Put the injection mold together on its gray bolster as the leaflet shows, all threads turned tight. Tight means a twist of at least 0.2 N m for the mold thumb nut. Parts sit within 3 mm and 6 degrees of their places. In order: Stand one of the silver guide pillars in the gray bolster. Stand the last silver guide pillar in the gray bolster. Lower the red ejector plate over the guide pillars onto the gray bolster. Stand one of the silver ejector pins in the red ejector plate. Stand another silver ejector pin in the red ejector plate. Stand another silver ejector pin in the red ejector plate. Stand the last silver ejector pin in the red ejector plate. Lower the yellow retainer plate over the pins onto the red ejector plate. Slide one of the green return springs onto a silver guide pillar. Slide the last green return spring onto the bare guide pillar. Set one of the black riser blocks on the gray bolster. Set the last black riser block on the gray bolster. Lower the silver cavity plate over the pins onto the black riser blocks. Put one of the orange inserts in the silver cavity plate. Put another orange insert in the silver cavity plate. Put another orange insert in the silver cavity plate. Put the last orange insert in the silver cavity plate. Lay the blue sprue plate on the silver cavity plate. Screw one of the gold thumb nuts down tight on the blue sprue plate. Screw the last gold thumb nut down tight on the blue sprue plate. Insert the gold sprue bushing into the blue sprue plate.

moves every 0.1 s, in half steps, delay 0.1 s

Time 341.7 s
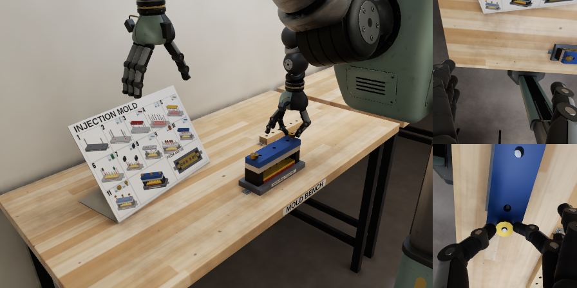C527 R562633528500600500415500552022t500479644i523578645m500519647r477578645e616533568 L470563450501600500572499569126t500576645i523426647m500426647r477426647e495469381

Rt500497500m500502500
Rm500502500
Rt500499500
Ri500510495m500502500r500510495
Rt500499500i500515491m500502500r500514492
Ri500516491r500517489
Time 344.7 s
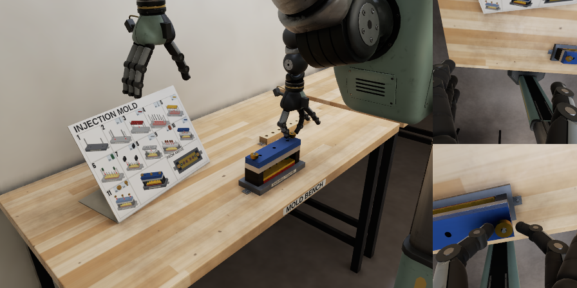C527 R563633529501600500574499567029t500476645i523603629m500523646r477603629e609517565 L470563450501600500572499569126t500576645i523426647m500426647r477426647e495469380

R501498498500390500500e501504503
R503500497500392500500
R503500497500416500500
R501498498500458500500
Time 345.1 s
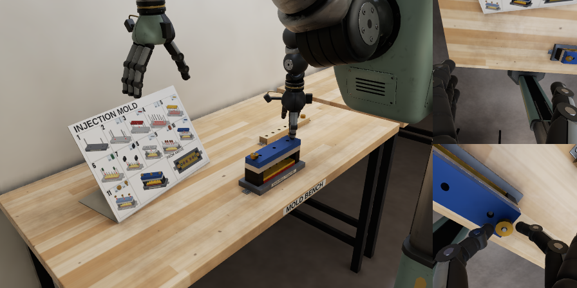C527 R562633528500600501501499600029t500476645i523603629m500523646r477603629e609517565 L470563450501600500572499569126t500576645i523426647m500426647r477426647e495469380

hold
hold
Rt500504500m500497500
Rt500505500m500495500
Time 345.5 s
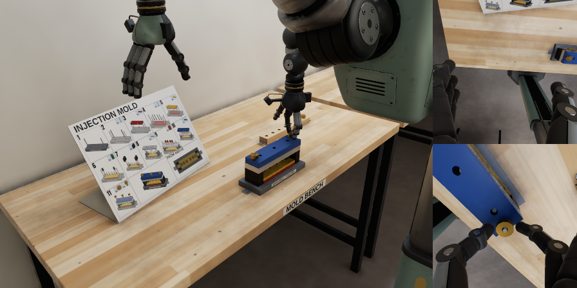C527 R562633528500600501483499598029t500476645i523603629m500523646r477603629e608516565 L470563450501600500572499569126t500576645i523426647m500426647r477426647e495469380

Rt500505500
Rt500505500m500495500
Rt500501500m500495500
Rt500506498i500499501m500492497r500499501
Rt500512495i500496503m500483493r500494505
Rt500517493i500493506m500477489
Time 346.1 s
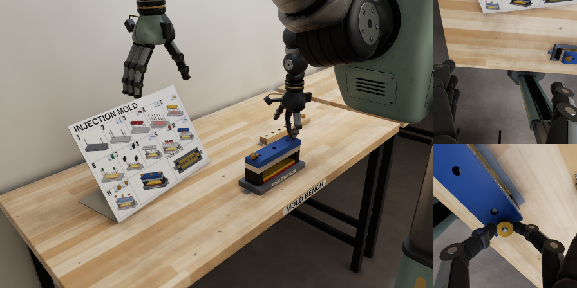C527 R562632528500600501483499599021t500480645i523603629m500518647r477602629e608516565 L470563450501600500572499569126t500576645i523426647m500426647r477426647e495469380

R504500501500524500500i500494505r500494505
R504498501499570502500i500494505m500477490r500494505
R504498501499600502500t500517493i500494505r500494505
R504498501500608500500i500493505r500493505
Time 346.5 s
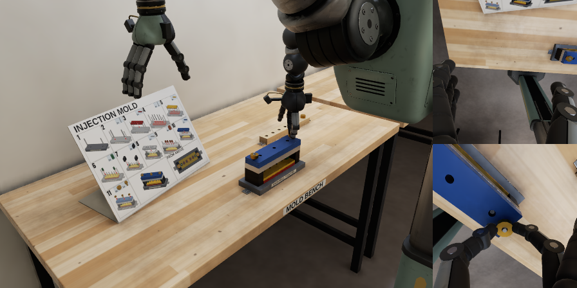C527 R562633528500600500508500600018t500481645i523596635m500517646r477596635e609518565 L470563450501600500572499569126t500576645i523426647m500426647r477426647e495469380

R503498503500610500500e504516501
R504498501500610500500
R506498502500610500500i500497502r500496502
R506498502500608500500
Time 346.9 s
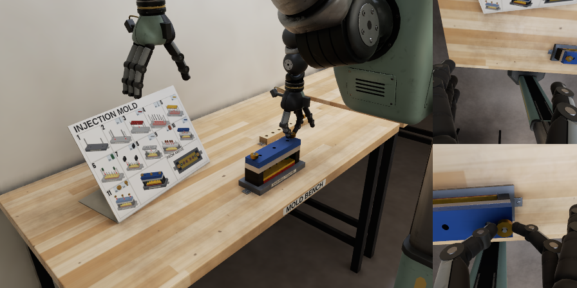C527 R562633528500600500579500562018t500481645i523589640m500517646r477589640e611522567 L470563450501600500572499569126t500576645i523426647m500426647r477426647e495469380

R506498502502610501500r500496502
R506498502502610501500r500495502e506514502
R506498500500608500500
R506498500500610500500r500495502
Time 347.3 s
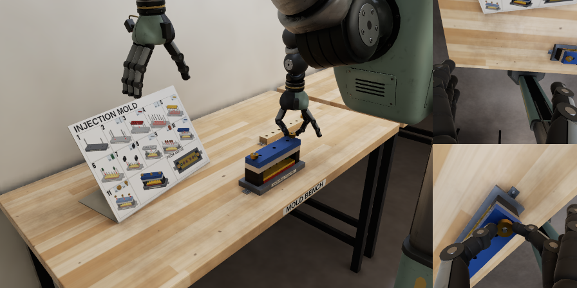C527 R563633528500600500599500483018t500481645i523587641m500517646r477584642e614526568 L470563450501600500572499569126t500576645i523426647m500426647r477426647e495469380

R506498500500610500500r500496502e507516503
R504498500500610500500
R504498500500610500500
R505496498500608500500e507510503
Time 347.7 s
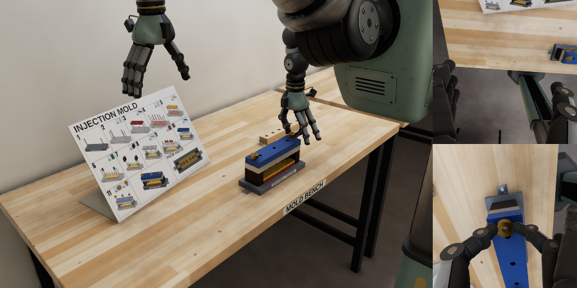C527 R563633528500600500554499416018t500481645i523587641m500517646r477579645e616530568 L470563450501600500572499569126t500576645i523426647m500426647r477426647e495469380

R505498498500610500500e496492500
R505498498500610500500e494488500
R503496497500610500500
R503498497500610500500
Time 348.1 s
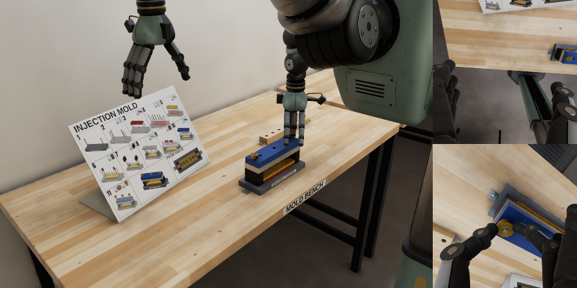C527 R563633528500600499474499403018t500482645i523587641m500517646r477578645e616530568 L470563450501600500572499569126t500576645i523426647m500426647r477426647e495469380

R503498497500608500500e494494498 Le496500505
R503498499500610500500e490484498
R501496498500610500500
R501496498500610500500t500515494m500476489
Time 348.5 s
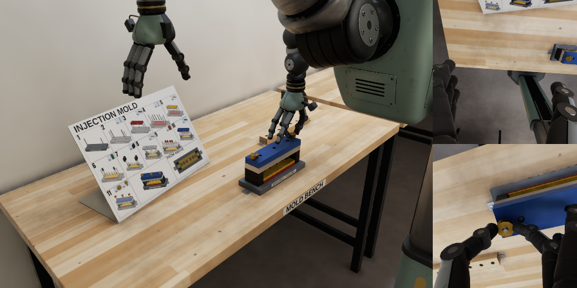C527 R563633528500600500411500455018t500482644i523587641m500518646r477578645e615530568 L470563450501600500572499569126t500576645i523426647m500426647r477426647e495469380

R500498500500610500500e502512501
R500498500500610500500
R500496500502584501500
R502496501502540501500
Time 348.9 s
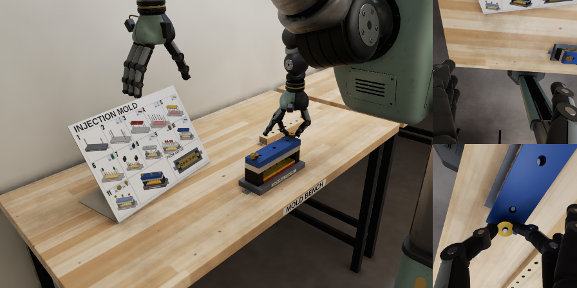C527 R563633527500600500407500536018t500482645i523587641m500517646r477578645e616533568 L470563450501600500572499569126t500576645i523426647m500426647r477426647e495469380

hold
hold
Rt500512496m500481493
Rt500504499m500493498
R503498499t500499500m500501500
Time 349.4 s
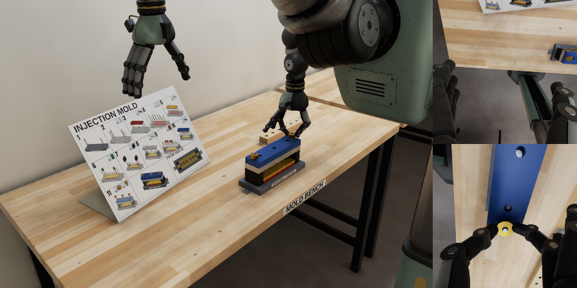C527 R563633528500600500414500552019t500481645i523587641m500518647r477578645e616534568 L470563450501600500572499569126t500576645i523426647m500426647r477426647e495469380

R503498499
Rm500501500
Rt500500499
Rt500497499m500503499
Rt500496499m500504499
hold
Rt500498500i500507495m500502500r500511494
Ri500508494r500514492
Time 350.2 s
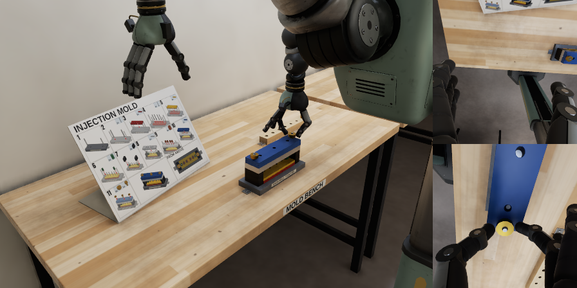C527 R563633528500600501414500552028t500476644i523587641m500523646r477578645e616534568 L470563450501600500572499569126t500576645i523426647m500426647r477426647e495469380

R503500499i500508494r500516490
R503502499497492501500i500509493r500513491
R503502499497454501500i500508493r500510493
R504500500500414500500i500506495r500507495e492482499
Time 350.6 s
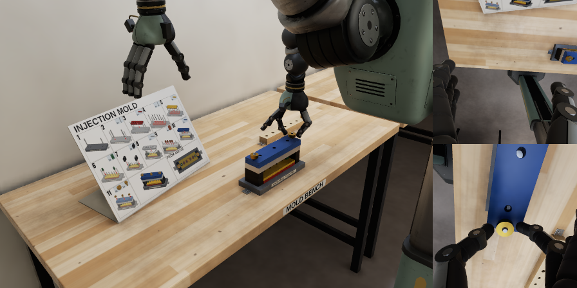C527 R563633527500600500413500550030t500476644i523596635m500523646r477594635e616534568 L470563450501600500572499569126t500576645i523426647m500426647r477426647e495469380

R504498500500394500500r500505496 Le498496506
R504496500500390500500
R504498500500390500500
R505502498500390500500
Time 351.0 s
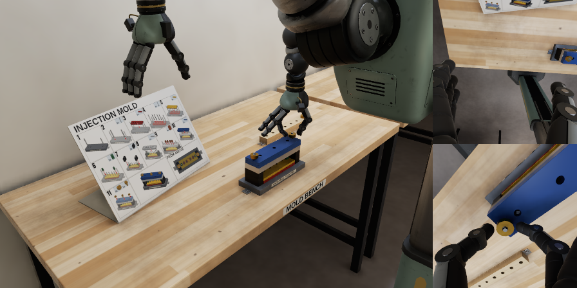C527 R563633528500600499402500479030t500476644i523602629m500523646r477602630e615529568 L470562450501600500572499569126t500576645i523426647m500426647r477426647e495469380

R504498501500390500500
R506498502500390500500
R504498501500390500500e491482496
R502498501500392500500
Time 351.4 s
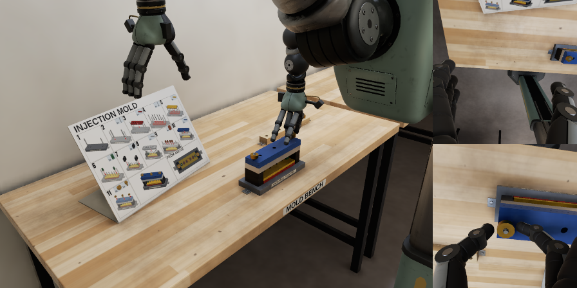C527 R564633528501600499451500413030t500476644i523602629m500523646r477602629e614528568 L470563450501600500572499569126t500576645i523426647m500426647r477426647e495469380

R502498501500392500500
R502500501500390500500e491484496
R503500503500388500500
R501498503500392500500e493478497
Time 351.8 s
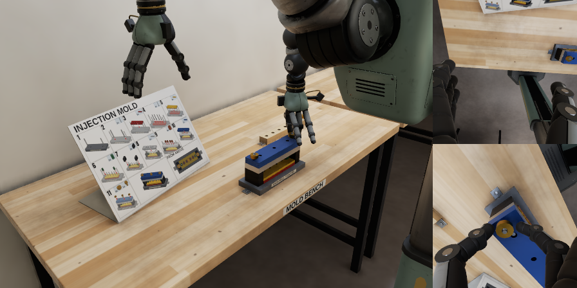C527 R563633528501600500532500405030t500476644i523602629m500523646r477602629e612524567 L470563450501600500572499569126t500576645i523426647m500426647r477426647e495469380

R502498501500392500500
R500498500500390500500
R500500500500390500500e488480493
R500500500499390502500
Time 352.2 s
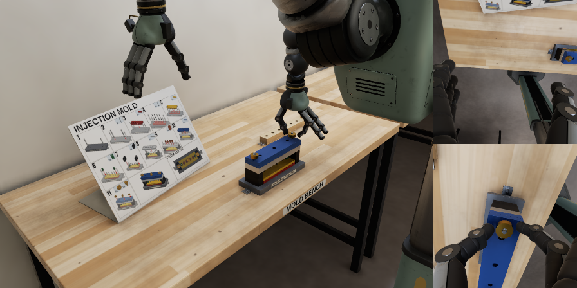C527 R563633529501600500591499459030t500476644i523602629m500523646r477602629e610520566 L470563450501600500572499569126t500576645i523426647m500426647r477426647e495469380

R501498498500390500500e496494499
R501498498500390500500
R501500498500390500500
R501498498500390500500e500504500
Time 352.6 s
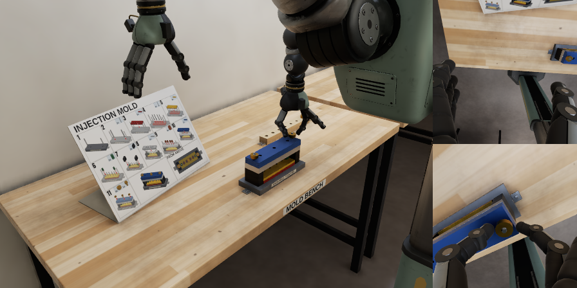C527 R563633528500600501591500540030t500476644i523602629m500523646r477602629e609517565 L470563450501600500572499569126t500576645i523426647m500426647r477426647e495469380

R501498498500390500500e507512505
R503500499500390500500
R503498499500390500500
R503498497500398500500
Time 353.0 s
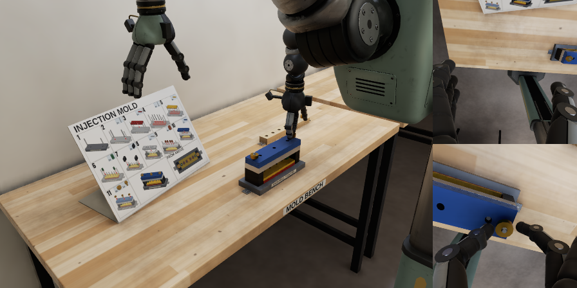C527 R562633528500600500531500595030t500476644i523602629m500523646r477602629e609517565 L470563450501600500572499569126t500576645i523426647m500426647r477426647e495469380

R501498496500438500500
R503500499500478500500
hold
Rt500500501m500499501
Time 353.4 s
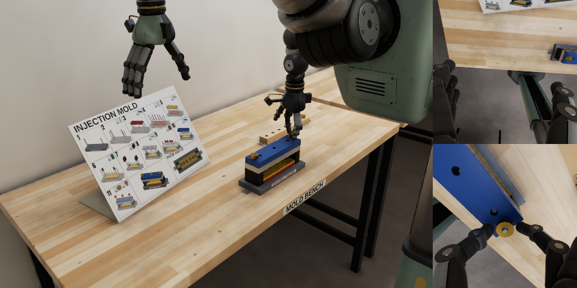C527 R562633528500600500482500598030t500476644i523602629m500523646r477602629e608515564 L470563450501600500572499569126t500576645i523426647m500426647r477426647e495469380

R503498499t500504501m500496501
hold
Rt500505500m500494500
Rt500506500m500494500
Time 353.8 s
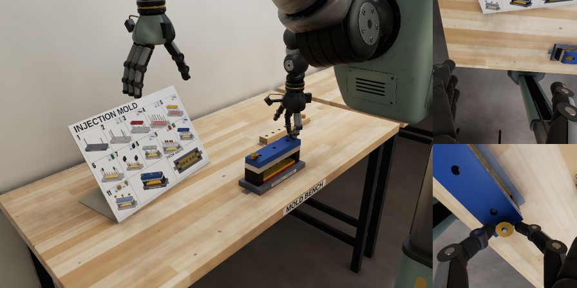C527 R562633528500600500483500598025t500478645i523602629m500521647r477602629e608515564 L470563450501600500572499569126t500576645i523426647m500426647r477426647e495469380

Rt500501500m500494500
Rt500506498m500491496r500499501
Rt500512495i500496503m500482492r500494505
R503500499500508500500t500517493i500494505m500475488
R503498499500546500500i500494505m500476489r500494505
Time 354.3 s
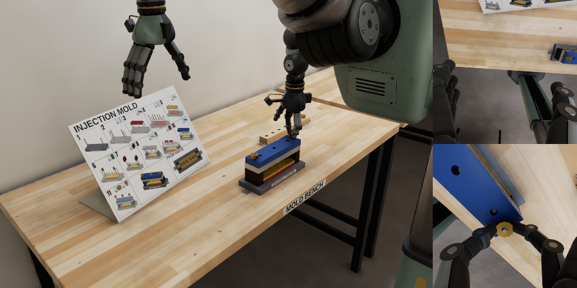C527 R562633528500600500483500599019t500480645i523600631m500517647r477600632e608515564 L470563450501600500572499569126t500576645i523426647m500426647r477426647e495469380

R504498501500588500500t500517493i500494505m500476489r500494505e509512506
R504498501499608502500i500494505r500494505
R504498501500610500500i500493505r500493505
R504498501500610500500
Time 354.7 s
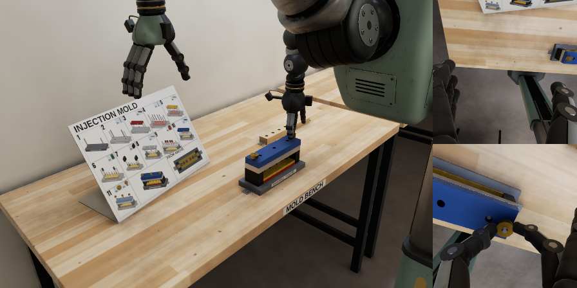C527 R562633528500600500546500589018t500481645i523593637m500517647r477593637e609518565 L470563450501600500572499569126t500576645i523426647m500426647r477426647e495469380

R504498501500610500500e509516506
R506498502502610501500i500496502r500497502
R506498502502610501500
R506498502500610500500i500496502r500497502
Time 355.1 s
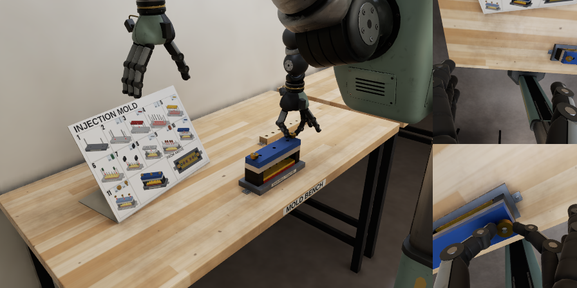C527 R563633528500600501597500525018t500481645i523587641m500517647r477588641e611522567 L470563450501600500572499569126t500576645i523426647m500426647r477426647e495469380

R506496502500610500500i500495502r500499500e507514503
R506496500500610500500
R506498500500610500500i500495502m500476489r500499500
R506498500500610500500i500496502r500496502e507514503 Le498498506
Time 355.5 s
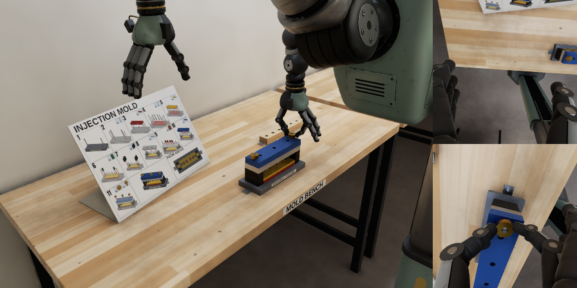C527 R563633528501600500583499445018t500481645i523581643m500517647r477586642e613526568 L470563450501600500572499569126t500576645i523426647m500426647r477426647e495469380

R506496500502610501500
R505496498502610501500r500495502
R505496498500610500500
R504496500500610500500r500497501e507510503
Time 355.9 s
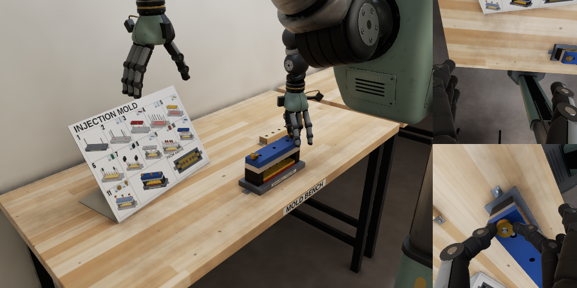C527 R563633528501600500515500401018t500481645i523578645m500517647r477581644e615530568 L470563450501600500572499569126t500576645i523426647m500426647r477426647e495469380

R505496498500610500500e498494499 Le498500506
R503496497500610500500e494488500
R503496497500610500500
R503496497500610500500
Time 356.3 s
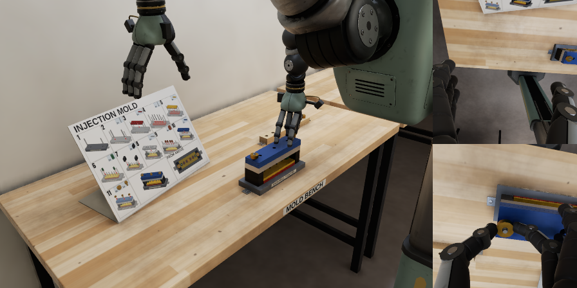C527 R563633528500600499437500422018t500481645i523578645m500517647r477579644e615530568 L470563450501600500572499569126t500576645i523426647m500426647r477426647e495469380

R503496499500610500500e502504501
R503496499500610500500e493486497 Le495496507
R501496498500610500500
R501496498500608500500e502506501
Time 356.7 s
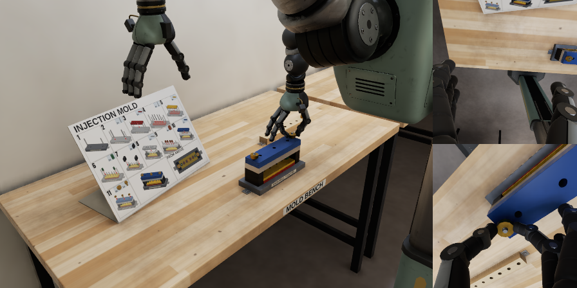C527 R563633528500600499400500495018t500481645i523578645m500517647r477579644e615531568 L470563450501600500572499569126t500576645i523426647m500426647r477426647e495469380

R501496498500602500500
R503496499500564500500
R503496499500524500500
hold
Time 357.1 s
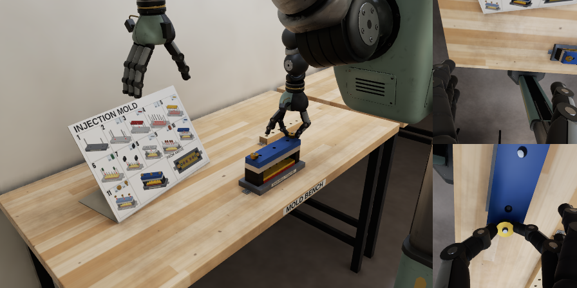C527 R563633528500600499414500552018t500481645i523578645m500517647r477579644e616533568 L470563450501600500572499569126t500576645i523426647m500426647r477426647e495469380

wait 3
R503494499
hold
hold
Rt500512496m500481492r500499501
Rt500504499m500493498r500499500
Rt500499500m500501500r500500499
Rr500501500
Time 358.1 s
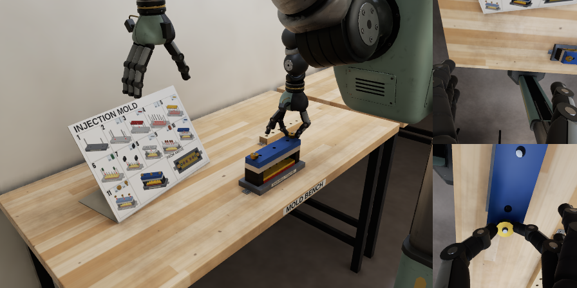C527 R563633528500600499415500552019t500481645i523578645m500518647r477578645e616533568 L470563450501600500572499569126t500576645i523426647m500426647r477426647e495469380

Rt500499499r500501500
Rm500500499
Rt500497500m500502500
Rt500496500i500508496m500505499r500508496
R503498499i500515491m500504499r500514492
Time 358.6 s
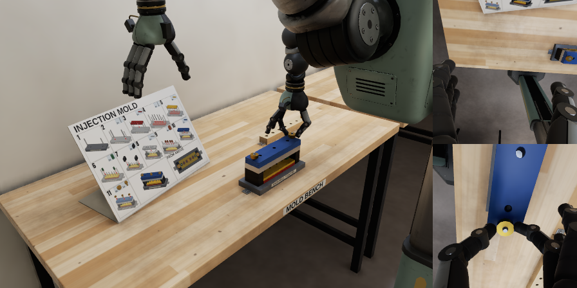C527 R563633527500600499415500552024t500479645i523578645m500520647r477579645e616533568 L470563450501600500572499569126t500576645i523426647m500426647r477426647e495469380

Ri500519489m500502500r500515491
Ri500515490r500513491
R503500499502500501500i500510493r500511492
R503500499502492501500i500506495
